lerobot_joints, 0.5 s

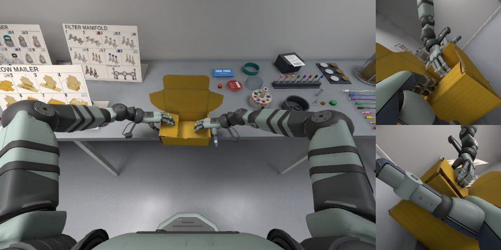R joints 88 29 44 73 -10 -32 -101, 537 -76 810, 5 29 -96, 14 95 29, 68, tips 100 -4 39, 17 77 105, 4 77 105, -10 77 102. L joints 97 29 25 74 -36 -33 -85, 540 113 855, 7 -37 -93, -16 91 -38, 70, tips 13 -7 104, 18 -89 104, 4 -90 105, -11 -89 102. Torso joints 744. Base. Head 0 55. Camera 125 1 1466, 57 0 -82, 0 -100 0
{"right_j1.pos": 87.7, "right_j2.pos": 29.0, "right_j3.pos": 44.0, "right_j4.pos": 72.9, "right_j5.pos": -10.3, "right_j6.pos": -31.6, "right_j7.pos": -101.4, "right_grip.pos": 84, "right_thumb_x.pos": 99.9, "right_thumb_y.pos": -3.7, "right_thumb_z.pos": 38.6, "right_index_x.pos": 17.3, "right_index_y.pos": 76.6, "right_index_z.pos": 105.4, "right_middle_x.pos": 4.0, "right_middle_y.pos": 76.8, "right_middle_z.pos": 104.7, "right_ring_x.pos": -10.3, "right_ring_y.pos": 77.4, "right_ring_z.pos": 102.3, "left_j1.pos": 96.9, "left_j2.pos": 29.2, "left_j3.pos": 24.6, "left_j4.pos": 74.3, "left_j5.pos": -35.8, "left_j6.pos": -32.7, "left_j7.pos": -85.2, "left_grip.pos": 86, "left_thumb_x.pos": 12.6, "left_thumb_y.pos": -7.4, "left_thumb_z.pos": 104.3, "left_index_x.pos": 17.6, "left_index_y.pos": -89.2, "left_index_z.pos": 104.2, "left_middle_x.pos": 3.8, "left_middle_y.pos": -89.9, "left_middle_z.pos": 105.0, "left_ring_x.pos": -10.5, "left_ring_y.pos": -89.5, "left_ring_z.pos": 102.0, "t1.pos": 743.6, "forward.pos": 0.0, "left.pos": 0.0, "turn_left.pos": 0.0, "pan.pos": 0.0, "tilt.pos": 55.0}

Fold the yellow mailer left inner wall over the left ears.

{"right_j1.pos": 86.5, "right_j2.pos": 28.8, "right_j3.pos": 44.1, "right_j4.pos": 71.8, "right_j5.pos": -10.6, "right_j6.pos": -32.3, "right_j7.pos": -101.4, "right_grip.pos": 84, "right_thumb_x.pos": 99.9, "right_thumb_y.pos": -3.7, "right_thumb_z.pos": 38.5, "right_index_x.pos": 17.9, "right_index_y.pos": 76.4, "right_index_z.pos": 105.6, "right_middle_x.pos": 3.9, "right_middle_y.pos": 77.1, "right_middle_z.pos": 104.5, "right_ring_x.pos": -10.3, "right_ring_y.pos": 77.3, "right_ring_z.pos": 102.4, "left_j1.pos": 103.6, "left_j2.pos": 22.5, "left_j3.pos": 20.6, "left_j4.pos": 78.4, "left_j5.pos": -27.3, "left_j6.pos": -27.9, "left_j7.pos": -83.0, "left_grip.pos": 73, "left_thumb_x.pos": 12.5, "left_thumb_y.pos": -10.6, "left_thumb_z.pos": 105.2, "left_index_x.pos": 17.6, "left_index_y.pos": -81.1, "left_index_z.pos": 106.6, "left_middle_x.pos": 3.5, "left_middle_y.pos": -83.3, "left_middle_z.pos": 106.0, "left_ring_x.pos": -10.5, "left_ring_y.pos": -88.2, "left_ring_z.pos": 102.1, "t1.pos": 743.1, "forward.pos": 0.2, "left.pos": -0.1, "turn_left.pos": 0.0, "pan.pos": 0.0, "tilt.pos": 54.9}
